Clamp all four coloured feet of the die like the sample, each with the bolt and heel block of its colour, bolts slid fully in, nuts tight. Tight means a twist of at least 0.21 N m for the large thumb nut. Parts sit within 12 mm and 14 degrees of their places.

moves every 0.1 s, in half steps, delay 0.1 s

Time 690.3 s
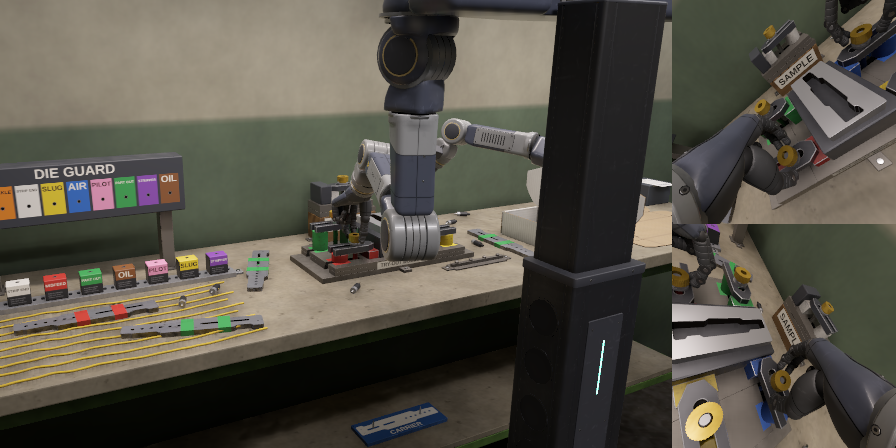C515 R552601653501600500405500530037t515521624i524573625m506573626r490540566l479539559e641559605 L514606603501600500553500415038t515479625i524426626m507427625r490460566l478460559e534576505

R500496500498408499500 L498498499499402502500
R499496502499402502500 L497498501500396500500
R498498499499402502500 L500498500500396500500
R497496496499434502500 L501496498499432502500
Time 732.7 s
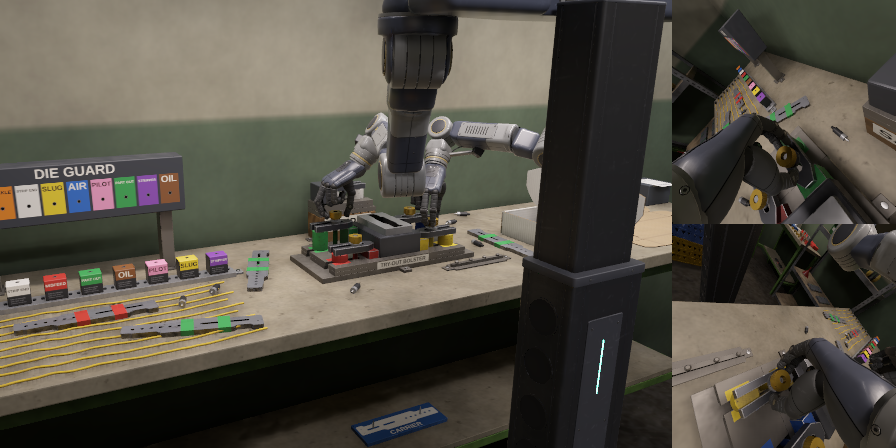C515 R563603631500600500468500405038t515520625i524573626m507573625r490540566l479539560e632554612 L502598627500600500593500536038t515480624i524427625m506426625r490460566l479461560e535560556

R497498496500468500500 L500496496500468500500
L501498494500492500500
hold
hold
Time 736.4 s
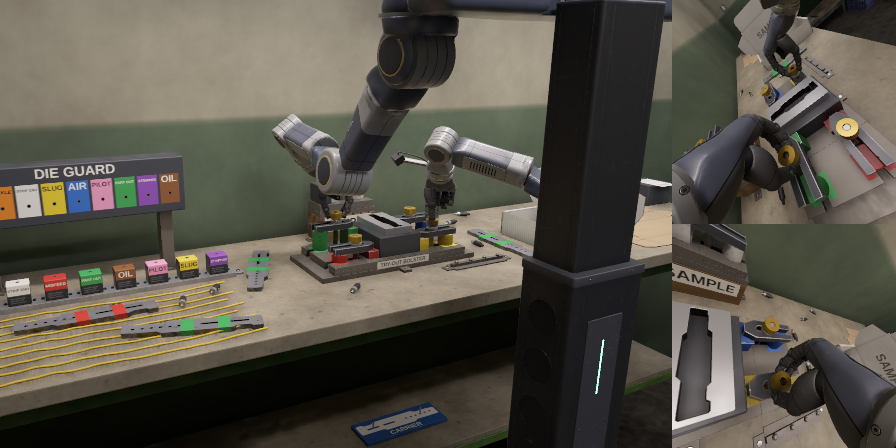C515 R563603630500600500526500597023t515527624i524564626m506566625r490542556l478541551e628574578 L501599627500600500407500462022t515471624i524433625m507436625r490458556l478458551e505556551

R499498497500530500500 L500496496500530500500
hold
hold
R502498496498500499500
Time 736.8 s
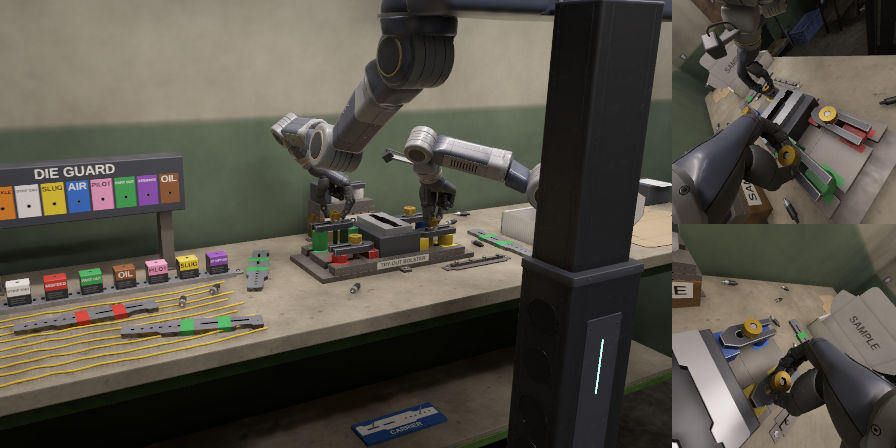C515 R563603630500600500554500584023t515527624i524564626m506566625r490542556l478541551e621571585 L501598627500600500400500493022t515471624i524433625m507436625r490458556l478458551e503547559

hold
Rt503514497i498493498m500493498r500501500 Lt502487496i498508498m500506498
Rt501503500i500498500m500498500r500501500 Lt500497500i500502500m500501500
Rt500499500i500501500m500501500r500499500 L502498496t500501500i500499500m500499500
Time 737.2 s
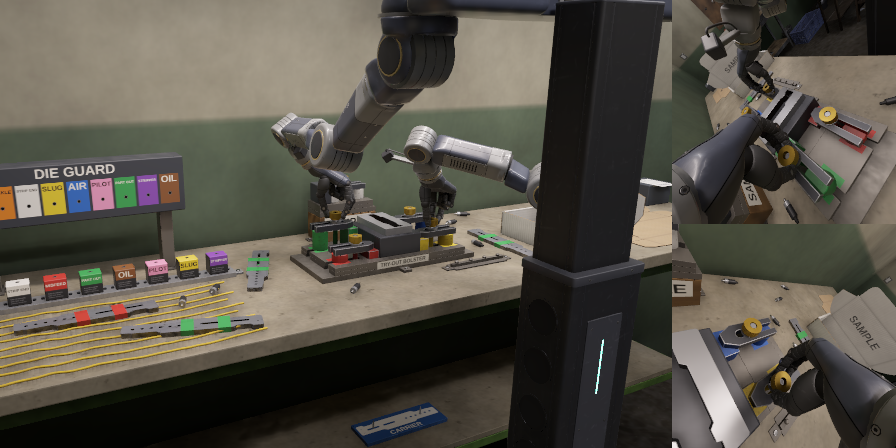C515 R563603630500600500554500584023t515527624i524564626m506566625r490542556l478541551e621571585 L501598627500600500400500493022t515471624i524433625m507436625r490458556l478458551e503547559

Rt500498500i500502500m500502500r500499500 L502498496t500502500i500498500m500498500
R501500498500488500500t500497499i500503499m500503499 L502498496500488500500t500503500i500497500m500497500
R503500499500452500500t500495500i500507500m500505500r500500501l500500501 L502498496502452501500t500505500i500495500m500495500r500500501l500500501
R504500497500418500500i500507500m500506500r500500503l500499503 L502500496502418501500t500506500m500494500r500500503l501501504
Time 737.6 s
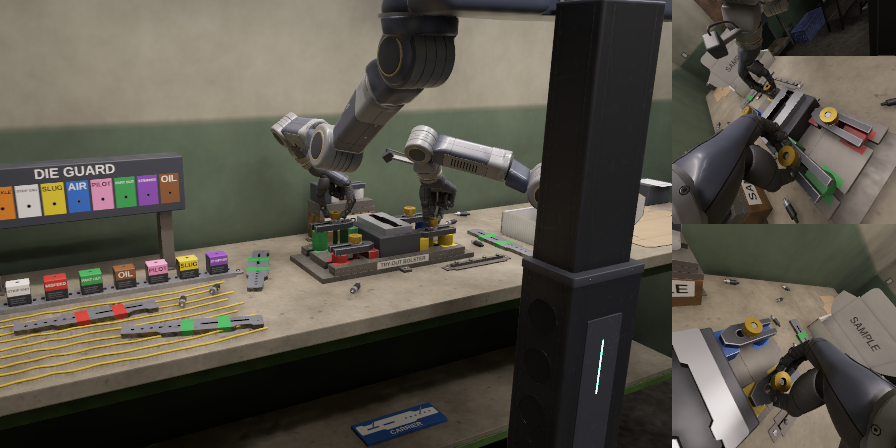C515 R563603630500600500551500586028t515524624i524567626m506569625r490542556l478541551e622572585 L501598627500600499401500489028t515474624i524431626m507433626r490458556l478458551e503548558

R505498496500406500500m500503500r500499503 L503498495500404500500t500504500r500501504l500501503
R503498495501406503500r500499506l501498505 L503498495500404500500r500502506l501502505
R501498498501408503500r500500504l500500503 L501498498500406500500i499500500r500501504l500500503
R502498501502410501500r500500503l500500503 L502500501500408500500r500500504l500499503
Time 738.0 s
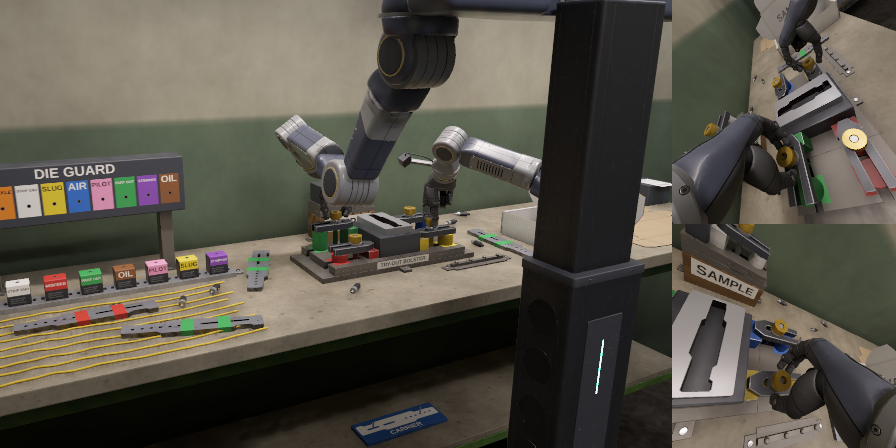C515 R563603630500600499489501599038t515520624i524573626m506573625r490541560l478540555e632576567 L501598626500600500428500431038t514480625i524426626m507427626r490459560l478460555e511564543

R501498503502408501500r500500502 L502500501500408500500r500500502l500500502
R502500501502406501500r500500502l501500502 L503500499500404500500r500500502
R502500501502404501500r500500502 L503498499500402500500r500500502
R503500499502400501500r500500502e526492575 L503498499500400500500l501500501
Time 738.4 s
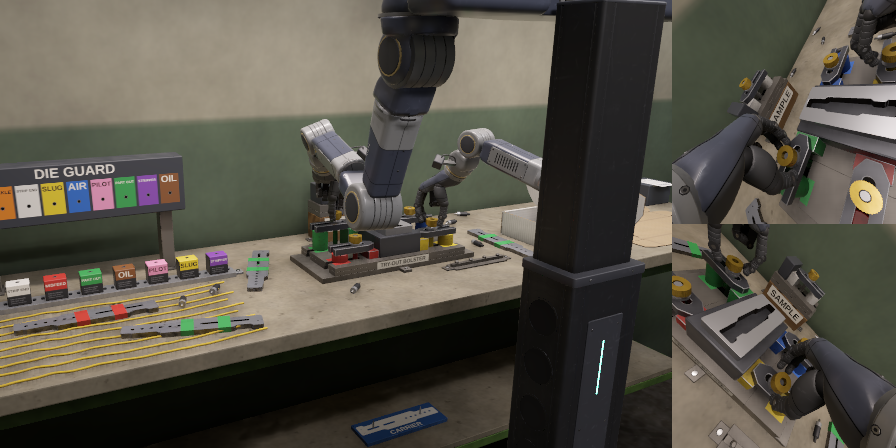C515 R563603630501600499428501570038t515520625i524574626m506573625r490541564l478540558e632576559 L501599626500600500490500400038t514480625i523427626m507427626r490459564l478460558e522571532

R503498499500398500500l500499501 L503498499499396502500r500501501l501500501e538504504
R504500500500396500500 L503500499499396502500
R503500499499396502500 L504500500500396500500l500501501
R501500498498396499500 L500500500500394500500
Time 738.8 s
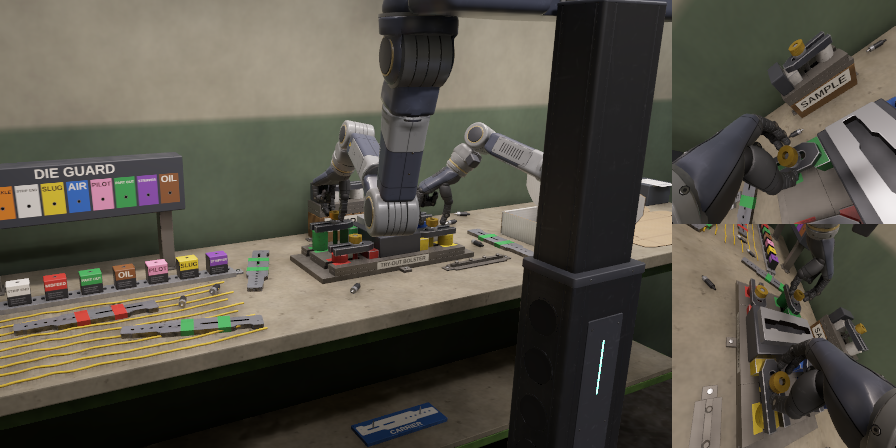C515 R563603631501600501400500502038t515520625i524574626m506573625r490541566l478539559e638573578 L501598626500600500561500421038t514480625i523427626m507427626r490460566l479460559e529573532

R499498497498394499500 L500498500499390502500
R499498497500392500500 L501498498497390501500
R499498497500392500500 L501498498498390499500
R499498497500392500500 L501498498498390499500
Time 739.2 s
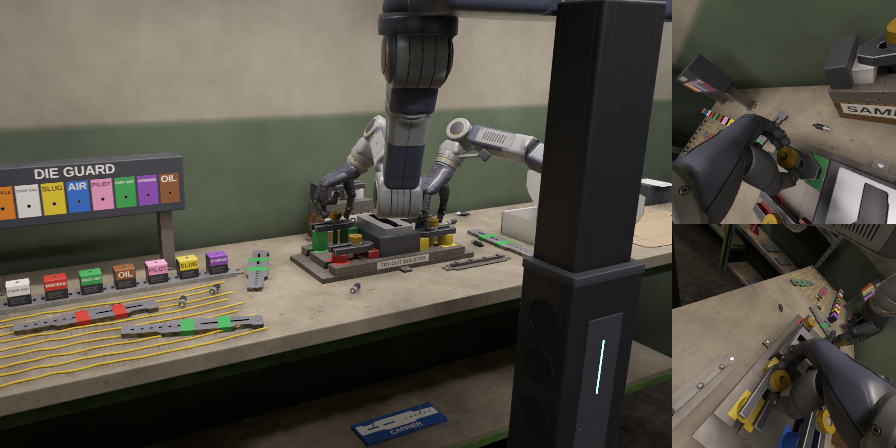C515 R563603631500600500429501430038t515520625i524574626m506573625r490541566l478539559e636562603 L502598627500600501599500489038t514480625i523427626m507427626r490460566l478461560e533566547

R499498497499398502500 L501496498500396500500
R499496497499434502500 L500496496500432500500
R497496496500474500500 L501496494500474500500
R501498494 L501498494
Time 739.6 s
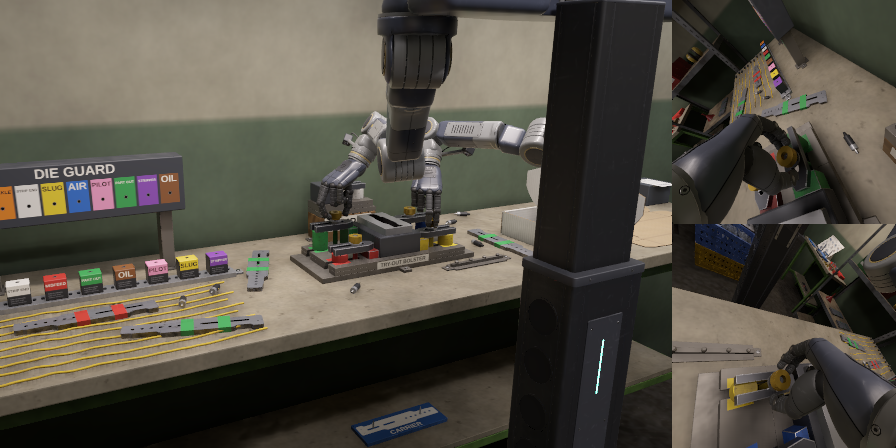C515 R563603631500600500489500401038t515520625i524574626m506573625r490541566l478539559e624551615 L502598627500600500583500556038t514480625i523427626m507427626r490460566l478461560e536552564

L502498496500500500500
hold
hold
R497502501t500504500i499495500m500497500 L496500498t501496500i500505500m500504500
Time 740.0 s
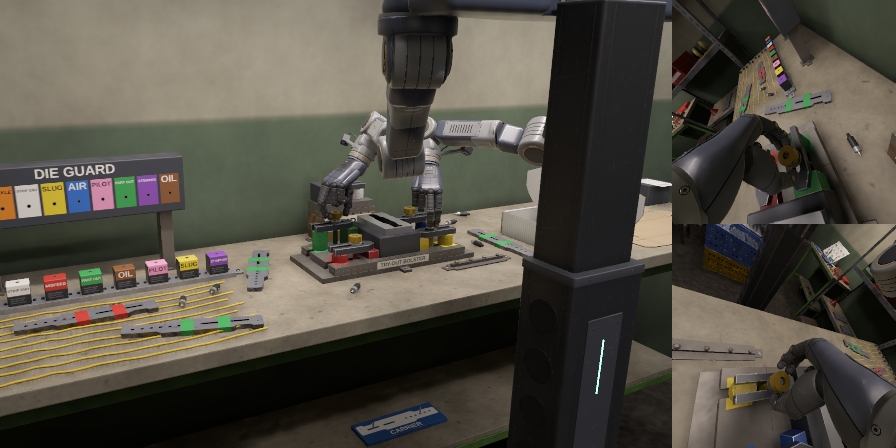C515 R563603631500600500491500400038t515520625i524574626m506573625r490541566l478539559e624551615 L502598627500600500582500558038t514480625i523427626m507427626r490460566l478461560e536552565

Rt500506500i499494500m500495500 L496500500t501494500i500506500m500506500
Ri500494500 L496498498500498500500i500506500
R501498498500498500500t500505500i500494500m500495500 Lt500495500i500507500m500506500
Rt500505500i500494500m500495500 Lt500496500i500506500m500506500
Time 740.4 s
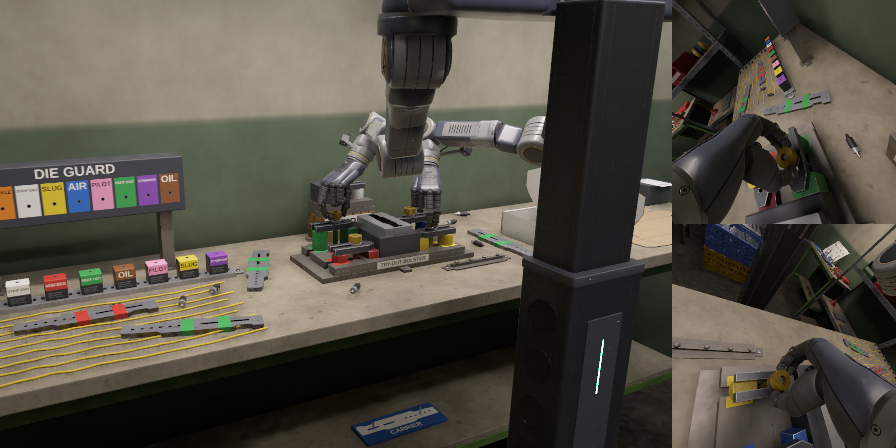C515 R563604631500600500491500400029t515525625i524568626m506569625r490541566l478539559e623550615 L501598627500600500582500558028t515475625i523432626m507432626r490460566l478461560e535551565

R501498498500508500500t501500500i500499499m500495500 L502500496500508500500t500499499i500502499m500501499
R501500498502544501500t500502499i500496499m500499500e533518485 L501500498500544500500t500490498i500504499m500503498r500500499l501500499
R502500496502582501500t501510497i499493498m500497498r500500499l501500499 L499500497500584500500t501482495i499507498m499507497r500500497l501500497
R502500496500602500500t502518495i498489497m500494497r500500497l501500497 L501498494500604500500t501477493i499510497m499510496
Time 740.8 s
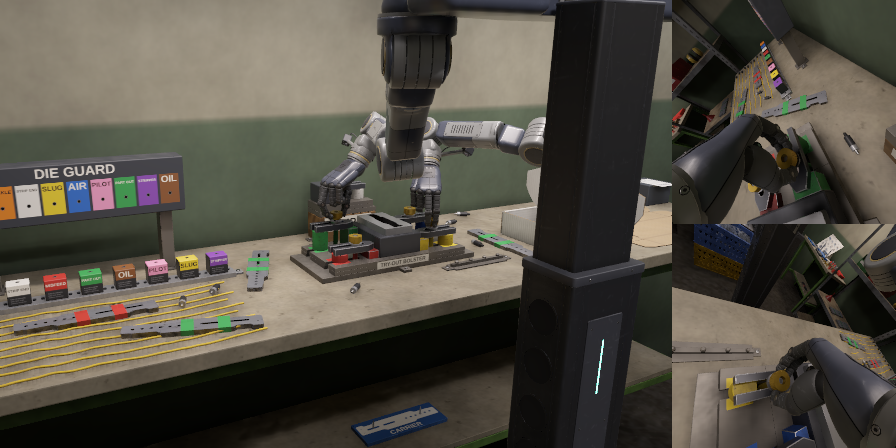C515 R563604631500600500479500402026t514526625i524567626m506566626r490541566l478539559e626552614 L501599627500600500588500547024t516474624i524436626m507434625r490460566l479461560e535555562

R502498496500606500500t504523493i498487496m500490496 L501498494500608500500m499511496r500500497l501500497
R502498496500608500500i498487496r500500497l501500497 L500500496501610498500i498511497m500512496r500500497l501499497
R499498497500608500500r500500497 L497500496501610498500r500500497
R497498496500604500500l501501498 L497500496502608501500r500500497l500500498
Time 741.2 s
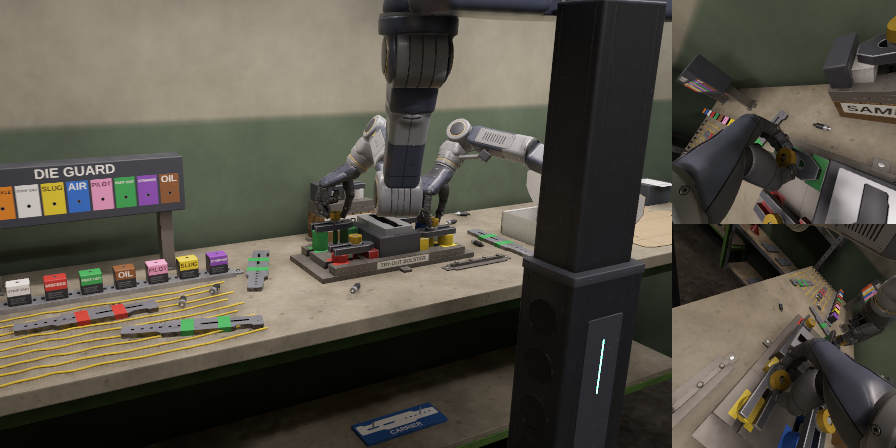C515 R563604631500600500416500446022t514528624i524566626m507565625r490541563l479539556e638565597 L501599627500600499595499469021t516472624i524437625m506434625r490460562l479461556e532569542

R498498495500602500500r500500497l500500498 L497500496502604501500r500499497l500500498
R498498495500602500500 L497500496501604498500e471508469
R497498496500602500500r500501497l500500498 L497500496501604498500e452500484
R497498496501600498500 L497500496501602498500t500479493r500499498l500499498
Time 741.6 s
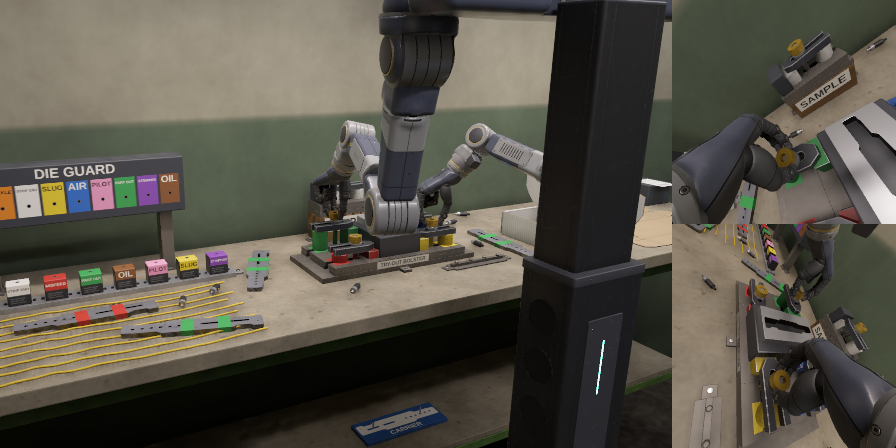C515 R563604631500600500401500511022t514528624i524566626m507565625r490540560l479539554e636575572 L501599627500600500554500416021t516472624i524437626m506434625r490460559l479460553e528573531

R497498496501596498500 L496500498501598498500
R497498496500592500500t505521493r499501498l500501499 L498500499501594498500
R497500496500588500500 L497498501501592498500t499479493r499499499l500499499
R497500496501588498500 L497498501498592499500
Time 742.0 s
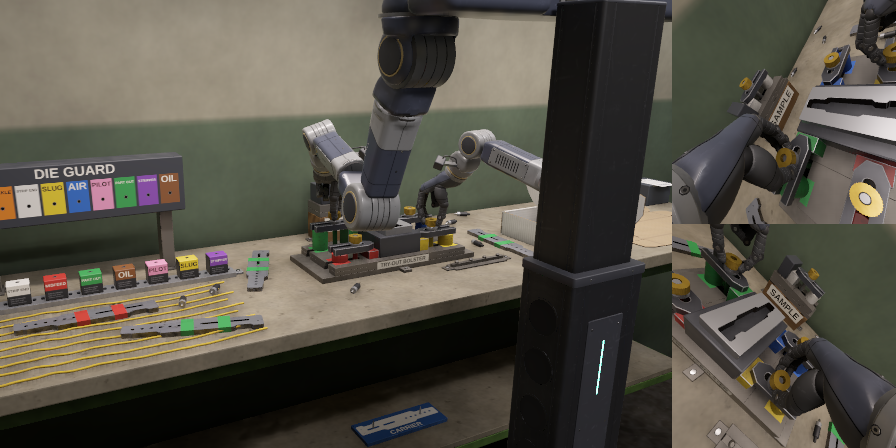C515 R563604631500600499441501581022t514528624i524566626m507565625r490542557l479540552e632577558 L501599626499600500474500404021t516472624i524437626m506434625r490459557l479459551e518570534

R496500498501590498500r500501499l500501499 L497500501498594499500
R497500501501592498500 L497498501499594497500
R497498501501594498500 L496498500499596497500
R497498501499598497500 L497498501498598499500
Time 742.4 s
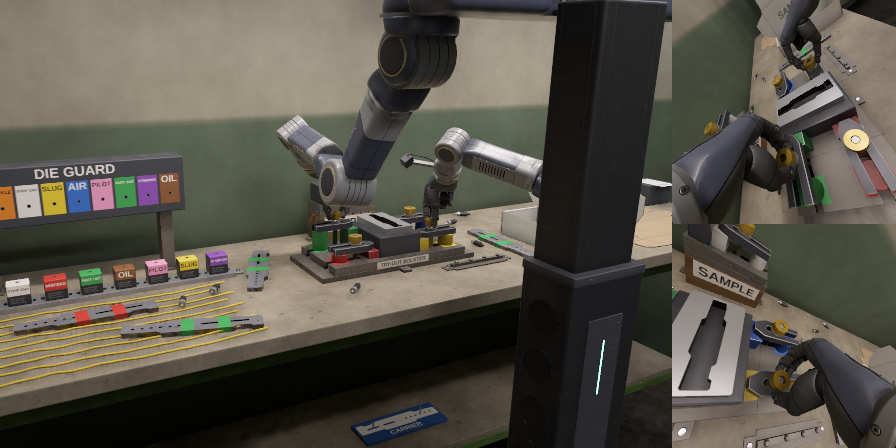C515 R563604630499600500504501600022t514528624i524566626m507565625r490543556l478541551e631575571 L501599627500600500418500443021t516472624i524437626m506434625r490458556l478459551e507560546

R496498498499576497500 L497498501500576500500
R496496498501536498500 L498498499501538498500
R498496499501510498500
hold
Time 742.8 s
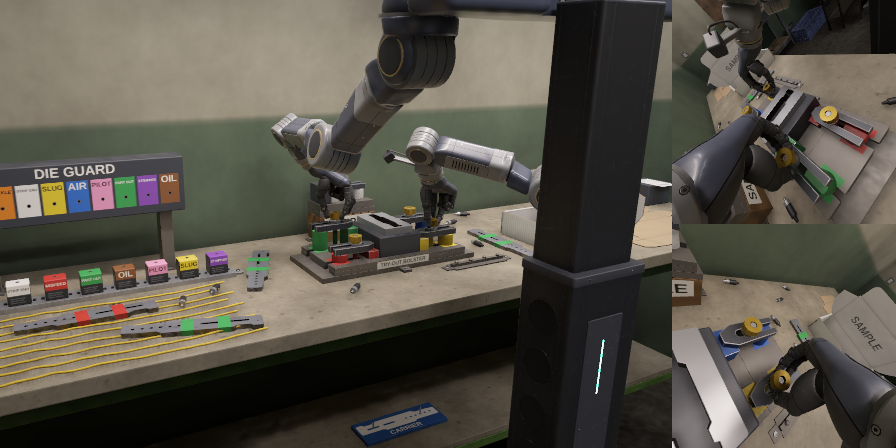C515 R563604630499600500554500584022t514528624i524566626m507565625r490543556l478541551e622572584 L501599627500600500400500493021t516472624i524437626m506434626r490458556l478459551e501547558

hold
Rt503511497i499493498m499496498 Lt499489497i499505498m500506498r500499500
R498498499498496499500t500499500i500499500m500499500 L498498499499498502500t501500500i500501500m500501500r500500499
R498498499498498499500t500499500i500502500m500501500 Lt500501500i500499500m500499500r500501500
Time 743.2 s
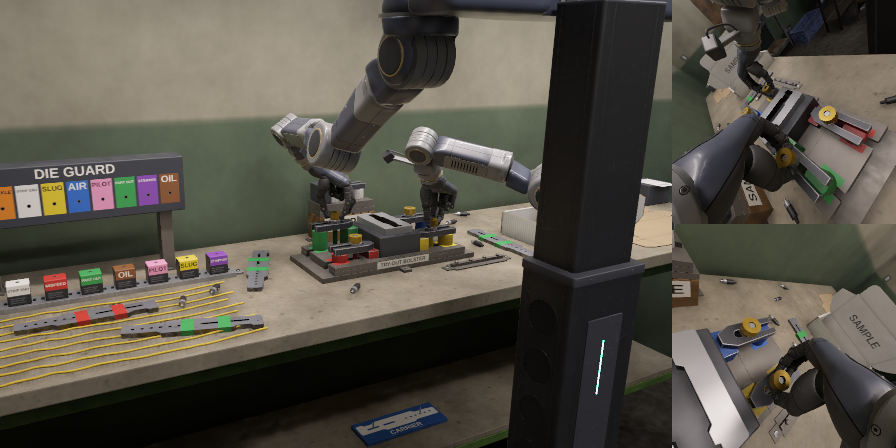C515 R563604631499600500555500584023t514527624i524566626m506565625r490543556l478541551e621572584 L501599627501600500400501493022t516472624i524436626m506434626r490458556l478458551e501547558

R496498498501492498500t500498500i500503500m501503500 L498498499500494500500t500503500i500498500m500498500r500501500
R498498499501460498500t500497500i500504500m500504500 L501498498500462500500t499503500i500496500m500497500
R501500498498426499500t501495500i500506500m500506500r500499502l500499501 L501500498500426500500t499507500i500491500m500493500r500500502l500501501
R503500495498410499500t501495500m500506500r500497503l501498505 L501498494500408500500t499505500i499491499m500494499r500499504l500501503
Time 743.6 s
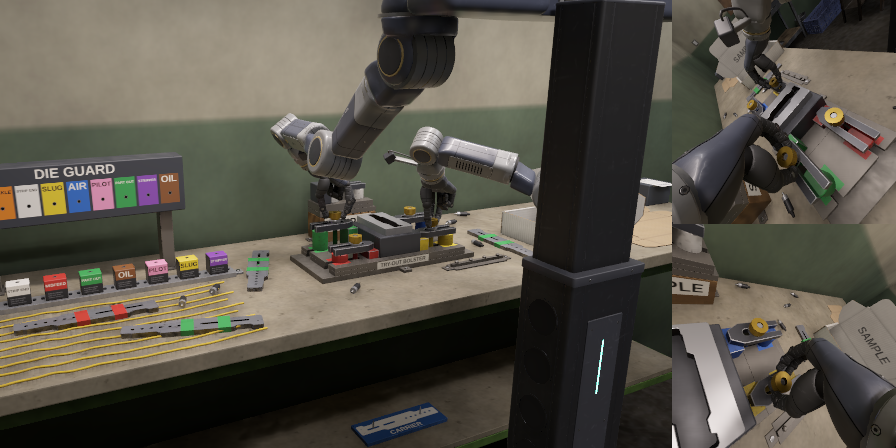C515 R563604631500600500536500593031t514524624i525570626m507569625r490543556l478541551e623573582 L501599627500600500404500474030t516476624i524432626m506430626r490459556l478459551e502550555

R504500493500406500500t501497500i499503500m500503500r500498506l500499504 L503496495500404500500t499503500i499494499m500497499r500501505l501503504
R503498495502408501500t501499500m500501500r500499504l500499503 L504498497500406500500i500499500r500501503l501501505
R503498499502410501500l501499504 L503498499500408500500i500502500m500501500r500501506
R501500503502410501500r500500502l501499504 L502498501500408500500l501500503
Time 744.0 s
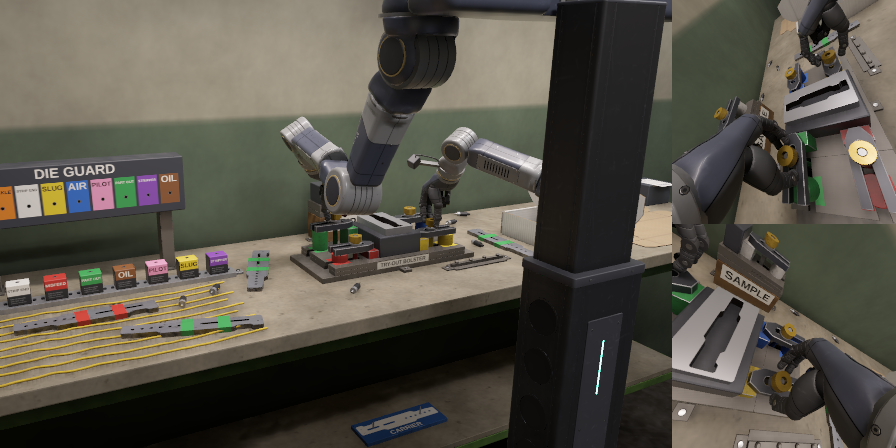C515 R563604630501600499469501595039t515520624i524574626m507573625r490540561l478539555e632576564 L501599626500600500444500417039t515480624i524425626m506426625r490460561l479461556e511565540

R501500503502408501500r500500502 L502500501500408500500l500500502
R502500501500406500500r500500502 L503500499500406500500l500500502
R503500499500404500500r500500502e519494562 L505498498500402500500r500500501
R504500497499400502500r500500502 L503498499500398500500e550508499
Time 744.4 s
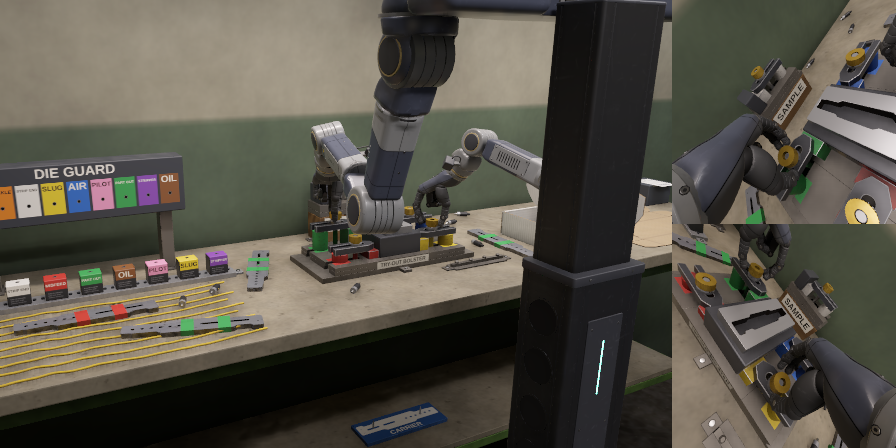C515 R563604631501600500416501554039t515520624i524574626m507573625r490540564l479539559e632576561 L501599627500600500511500401038t515480624i523427625m506427625r490460566l478461559e521572531

R504500497500398500500r500500502l500500501 L503500499499398502500
R503500499500396500500 L505502498497396501500
R501500498500394500500 L500498500499394502500
R499498497498394499500 L500498500500392500500
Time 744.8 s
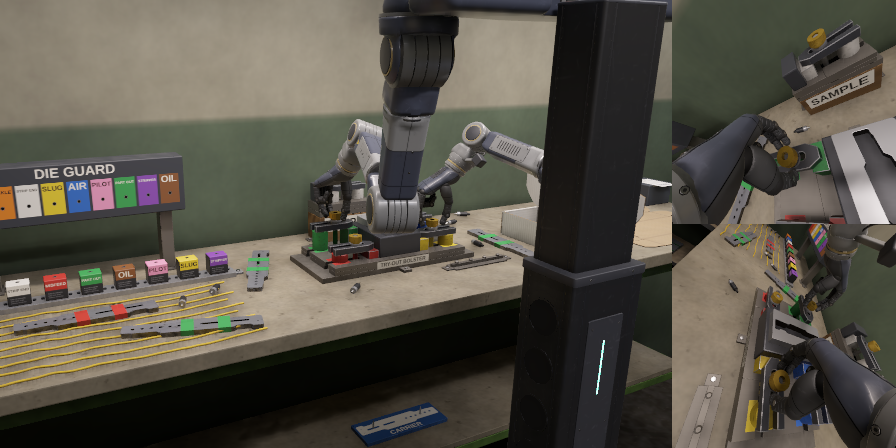C515 R563604631500600501402500481039t515520624i524574626m507573625r490540566l478539560e638572582 L501599627500600500577500436038t515480624i523427625m506427625r490460566l479461559e529572533

R499498497498392499500 L501500498500390500500
R499498497500392500500 L501498498497390501500
R499498497499394502500 L501498498497390501500
R499498497499394502500 L501498498498390499500
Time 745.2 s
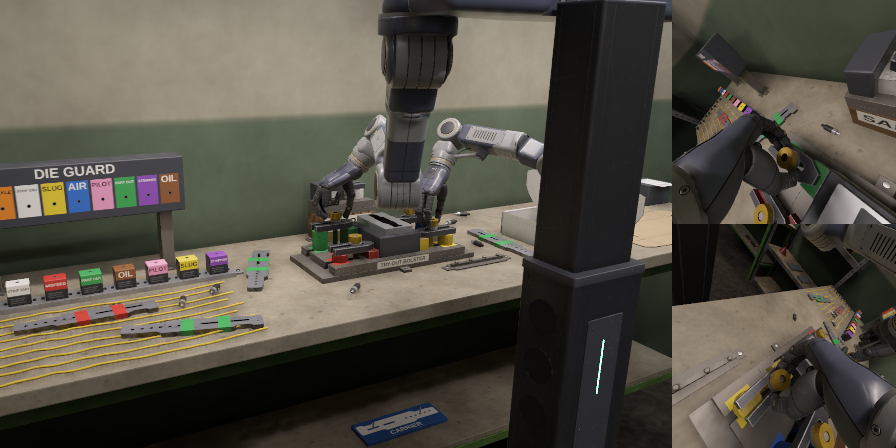C515 R563604631501600500438501422039t515520624i524574626m507573625r490540566l478539560e634560605 L501599627500600501600500502038t515480624i523427625m506427625r490460566l479461559e533565550

R499498497500416500500 L502496496500416500500
R499498497500460500500 L502494496500460500500
R500498496500490500500
hold
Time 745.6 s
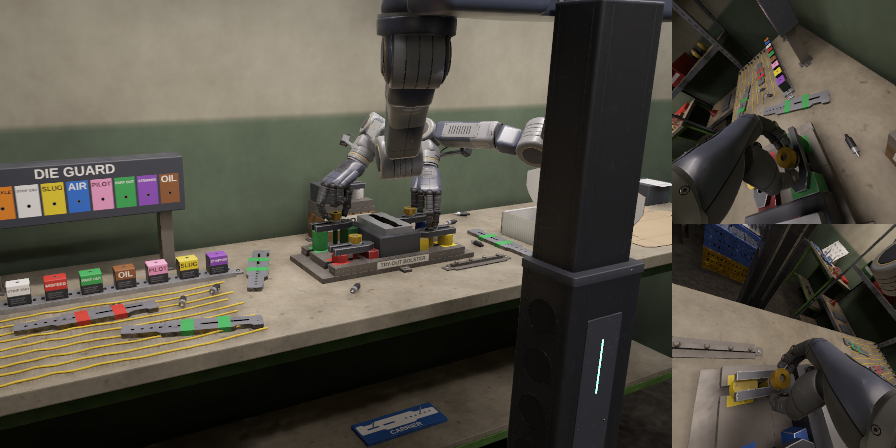C515 R563604631500600500491500400039t515520624i524574626m507573625r490540566l478539560e623551615 L501599627500600500582500557038t515480624i523427625m506427625r490460566l479461559e535552565

L502498496500500500500
hold
hold
Rt500504500i500494499m500495500 L499500497t500495500i500505500m500505500
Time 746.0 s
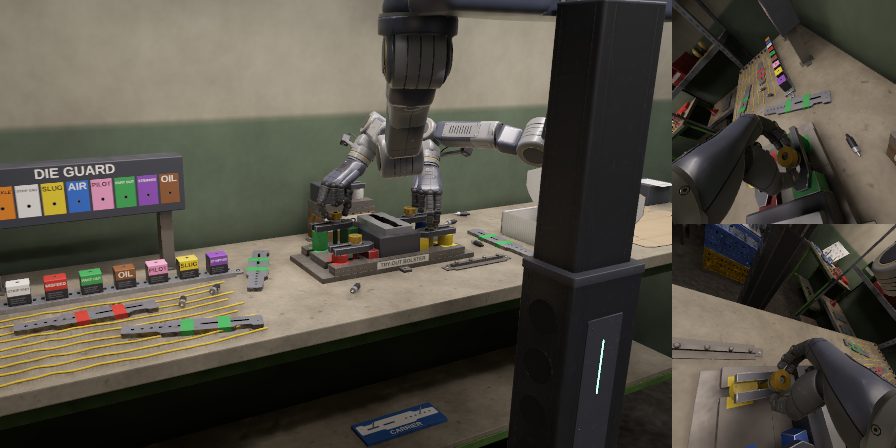C515 R563604631500600500491500400039t515520624i524574626m507573625r490540566l478539560e623551615 L502598627500600500582500557038t515480624i523427625m506427625r490460566l479461559e535551565

L500500496500498500500
R500498496502498501500t500504500i500494500m500495500 L500500496t500495500i500505500m500505500
Rt500504500i500496500m500495500 Lt500496500i500505500m500505500
R501498498i500496500m500495500 Lt500496500i500505500m500505500
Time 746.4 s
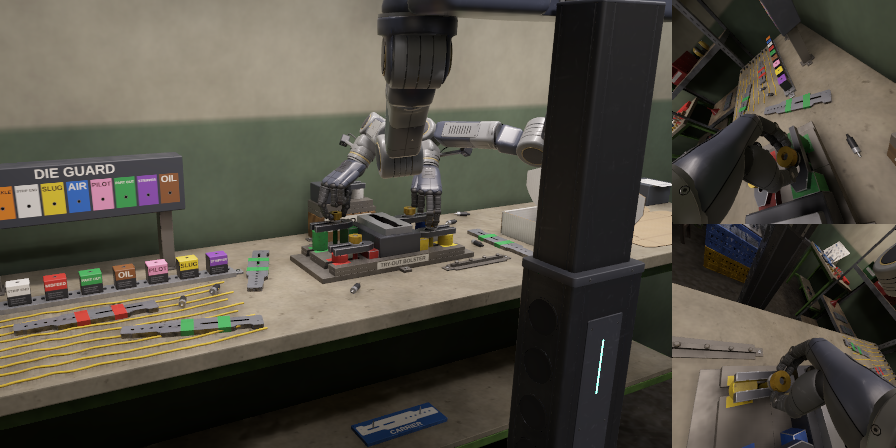C515 R563604631500600500492500400029t515524624i524568625m507568625r490540566l478539560e623551615 L501599627500600500581500558028t515475624i523432625m506432625r490460566l479461559e535551565

R501498498500508500500t500503500i500501500m499500500e504494505 L499500497500508500500t499500500i500501500m500501500
R501500498500544500500t500504499i500498499m500498499l501500499 L499500497501544498500t500491498i500503499m500503499r500500499
R501500498500582500500t501512497i499494498m500494497r500501498l501501498 L501500498501584498500t501483495i499506498m500506497r500500497l501500497
R502498496500602500500t502518495i498488497m500489496r500500497l501500497 L503500495502604501500t502478493i499510497m500509496
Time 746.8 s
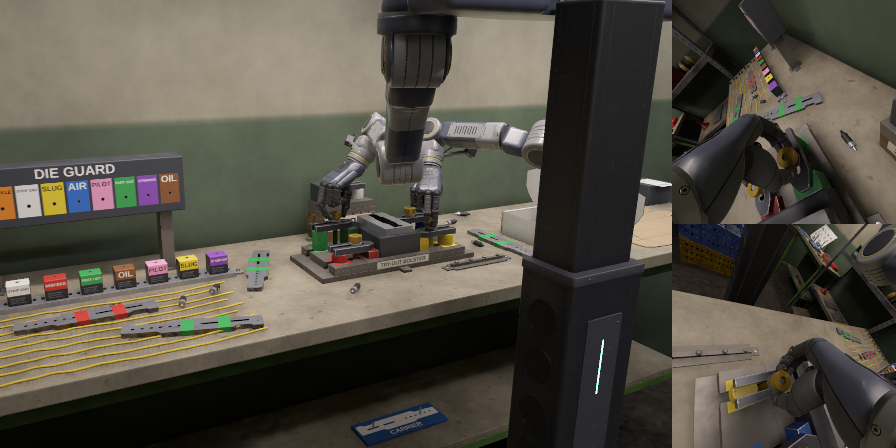C515 R563604631500600500470500405026t515526624i524567625m506567625r490540566l479539559e626552614 L501599627501600500592500539025t515473624i524433625m506434625r490460566l479461559e535554562

R502498496500606500500t502512497i499491498m499493498r500500497l501500497 L501498494502608501500t502480494r500500497
R500498496500608500500r500500497l501500497 L500498496500610500500t501480494i498512497m499510497r500500497l501500498
R499498497500608500500t503515496i499491498r500500497 L499498497500610500500r500500497l500500498
R499498497500606500500t504517495i498490497m500494497r500500497l500500498e508548394 L499498497500608500500r500500497l500500498
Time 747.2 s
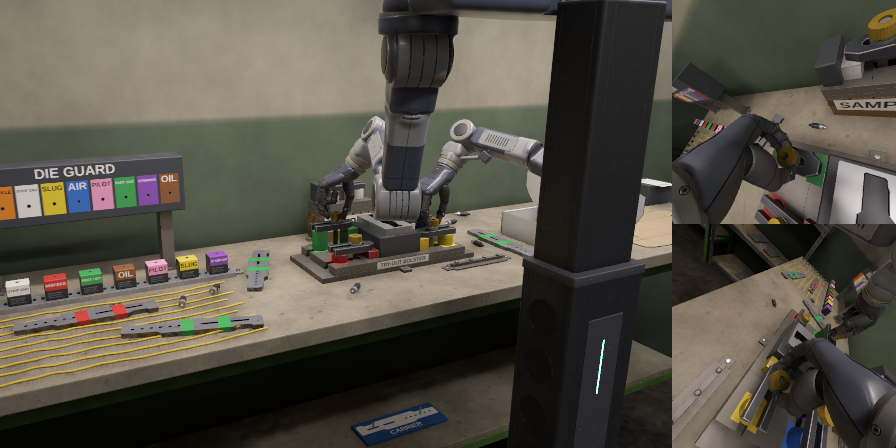C515 R563604631500600500411500455022t514527624i524566625m506564624r490540562l479539556e637566596 L502599627500600500591500460023t516472624i523434625m506435625r490460562l479461555e532569542

R499498497500602500500t504519494i498489497m500493497r500500497l500500498 L497500496500604500500r500500497l500500498
R498498495500600500500l500500498 L497498496500604500500
R498498495500602500500i498488497r500501497l500501498 L499498497501604498500m501508497r500499498l500499498e455500483
R498498495501600498500 L499500497501602498500
